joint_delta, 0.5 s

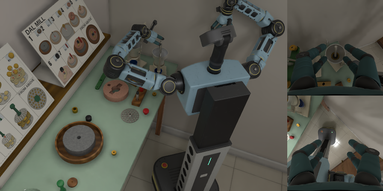R joints 131 49 -83 107 -51 115 -26, 342 -182 421, 0 1 -100, 9 -100 -1, 65, tips 19 -41 131, 19 41 131, -19 40 131, -19 -41 131. L joints -34 113 49 118 -52 44 -112, 487 148 329, 40 -64 -65, -85 -53 0, 43, tips 19 30 131, 19 -29 132, -19 -29 131, -19 30 131. Torso joints 733. Base. Camera -866 666 1386, 64 -22 -73, -27 -96 4

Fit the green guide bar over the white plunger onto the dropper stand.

R500499499499499500499501t500500500i500500500m500500500r500501500 L644264384603263779638504t500501500i500498500m500498500r500502500 B500500500
